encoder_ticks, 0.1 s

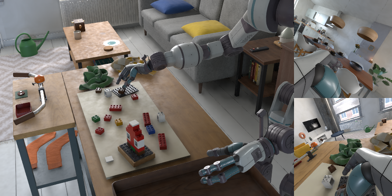R joints -19 36 35 102 6 -44 113, 432 -814 69, 76 -8 -65, -12 -99 -3, 29, tips 21 24 154, 22 92 155, 9 54 93. L joints 28 25 -17 114 12 -41 83, 762 120 287, 57 -72 -39, -82 -53 -22, 119, tips 21 14 152, 30 -130 154, 6 -130 154. Torso joints 545. Base. Camera 1413 650 1030, -53 -67 -52, -77 64 -4
1832,2460,2443,3206,2111,1546,3336,29,21,24,154,22,92,155,9,54,93,2367,2329,1850,3341,2184,1582,2996,119,21,14,152,30,-130,154,6,-130,154,545,0,0,2048

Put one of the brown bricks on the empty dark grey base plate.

1761,2516,2443,3194,2204,1635,3304,36,22,19,153,22,97,154,9,54,92,2367,2328,1850,3341,2184,1582,2996,119,21,13,152,30,-130,154,6,-130,154,545,0,0,2048
